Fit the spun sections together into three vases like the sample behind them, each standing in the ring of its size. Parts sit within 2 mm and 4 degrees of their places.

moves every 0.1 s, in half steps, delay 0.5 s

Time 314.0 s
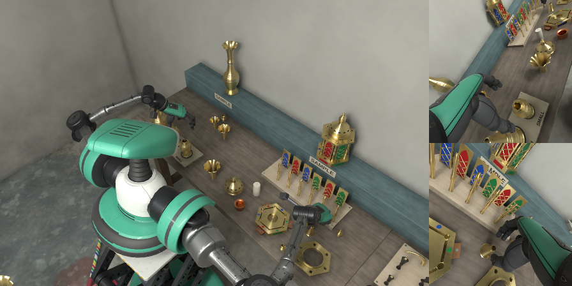C546 R575781414500600500575500566038t515520624i524573625m506574625r490540566l479539560e515718325 L451756517502600500400502494086t515504625i524402626m507403625r491460565l478461559e350740516

L566528430501526496500
L558528440501522496500
L538532459500514498500
L520532479500508498500
L506522492
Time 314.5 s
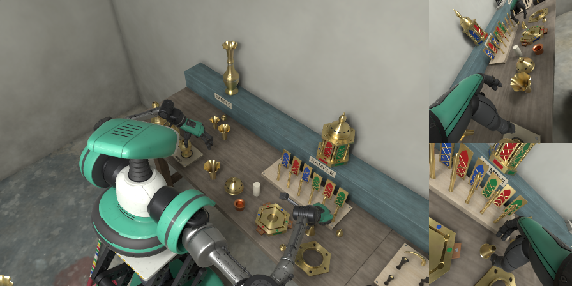C546 R575781414501600500575500566038t515520624i524573625m506574625r490540566l479539560e515718325 L468763498503600499401503516086t515504625i524402626m507403625r491460565l478461559e369751520

hold
hold
hold
L500510500
L500524500
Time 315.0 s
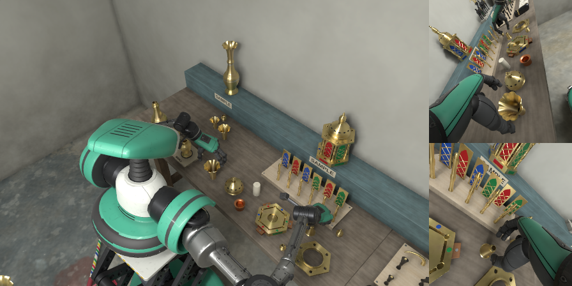C546 R575781414500600500575500566038t515520624i524573625m506574625r490540566l479539560e515718325 L481771485504600498405505532086t515504625i524402626m507403625r491460565l478461559e383758518

L498536500
L498542500t500498500i500501500m500503500
L500538498t500496500i500503500m500505500
L500528500m500505500
L500514500t500497500i500503500m500505500
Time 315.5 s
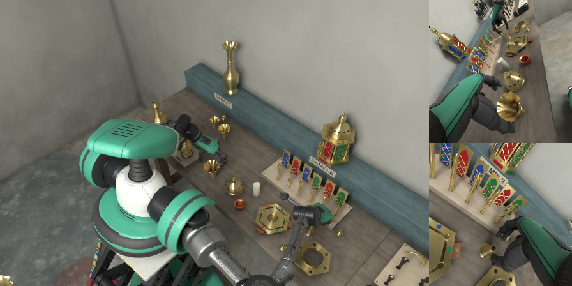C546 R575781414500600500575500566038t515520624i524573625m506574625r490540566l479539560e515717325 L481773484505600498406505532086t515504625i524402626m507403625r491460565l478461559e383759518

Lt500497500i500503500m500505500
Lt500497500m500505500
Lt500497500i500502500m500505500
Lt500497500i500502500m500505500
Lt500497500i500502500m500505500
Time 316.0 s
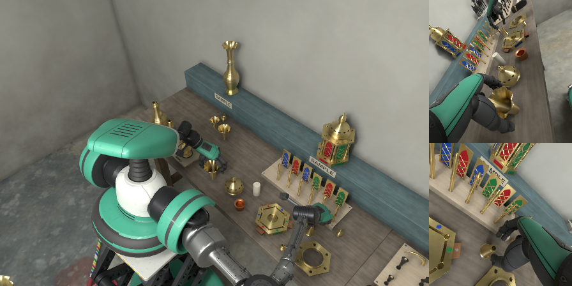C546 R575781414500600500575500566038t515520624i524573625m506574625r490540566l479539560e515718325 L481782484505600498406505532079t515500625i524405626m507407625r491460565l478461559e380762516

Lt500497500i500502500m500505500
Lt500497500i500502500m500505500
Lt500497500i500502500m500505500
Lt500497500i500503500m500505500
Lt500497500m500505500
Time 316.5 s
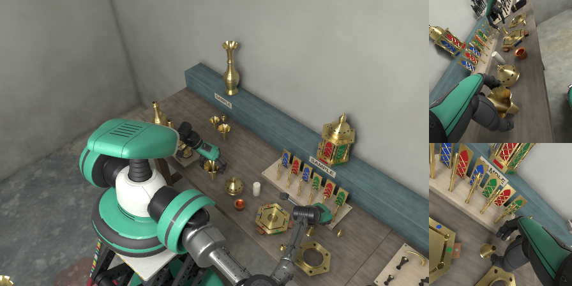C546 R575781414500600500575500566038t515520624i524573625m506574625r490540566l479539560e515718325 L481783484505600498406505532070t515496625i524409626m506414625r491460565l478461559e379762516

Lt500497500i500502500m500505500
Lt500497500i500503500m500505500
Lt500496500m500505500
Lt500501500i500503500m500501500
Li500503500
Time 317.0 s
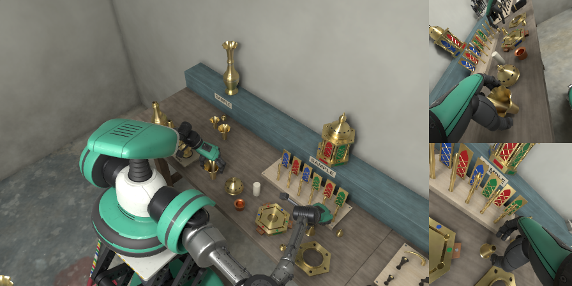C546 R575781414500600500575500566038t515520624i524573625m506574625r490540566l479539560e515718325 L481783484505600498405505532060t515492625i524412626m506422625r491460565l478461559e379762516

Li500503500
Li500503500
Li500504500
Lt500499500i500499500m500501500
Lt500494500i500501500m500503499
Lt501488499i500503499m500506498r499500497l500500497
Lt501486499i500506499m500507498l501500497
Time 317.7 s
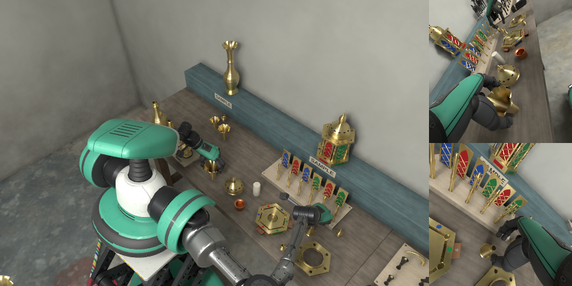C546 R575781414500600500575500566038t515520624i524573625m506574625r490540566l479539560e515718325 L481783484505600498405505532054t515491625i523418626m506427626r491460565l478461559e379762516

Lt500489499r500500497
L500496500t500489499i499508500m499510498r500500497l501499498
L500494500l501499498
L500492500r500500497l500500498
L500490500r500499497l500500498
L500488500
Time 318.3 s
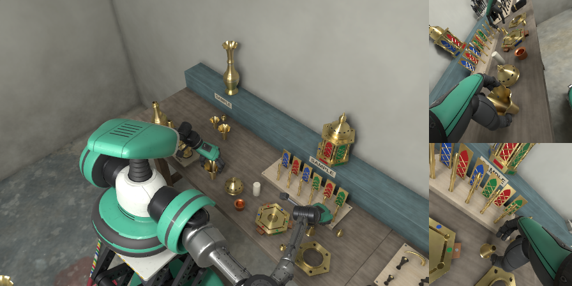C546 R575781414500600500575500566038t515520624i524573625m506574625r490540566l479539560e515718325 L481783484505600498405505532047t516486624i524420625m506428625r490460563l479461557e379762516

L500488498i500506499r500499498l500499498
L500484498
L500478500r500499498l500499498
L500476500
L500476500
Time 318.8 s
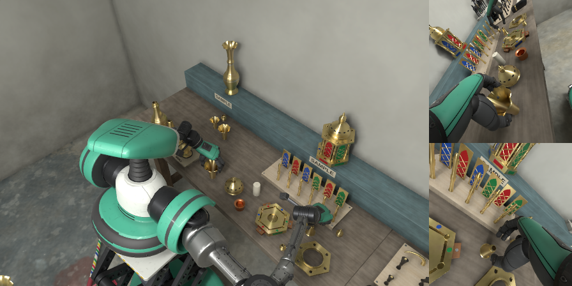C546 R575781414500600500575500566038t515520624i524573625m506574625r490540566l479539560e515718325 L481782484505600498405505532046t515486624i523421626m506430626r490460559l479460554e380762516

L500480500t500489499r499499499
L500484500
hold
hold
hold
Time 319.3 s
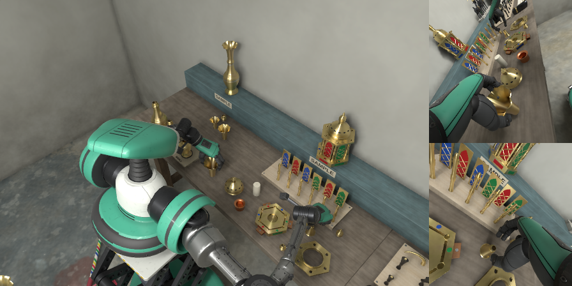C546 R575781414500600500575500566038t515520624i524573625m506574625r490540566l479539560e515718325 L481777484505600498405505532045t515486624i524422625m506430626r490458556l478459551e381761517

L498480500
L495460503
L486434511
L475420526500498500500
L459424544500496500500e469458517
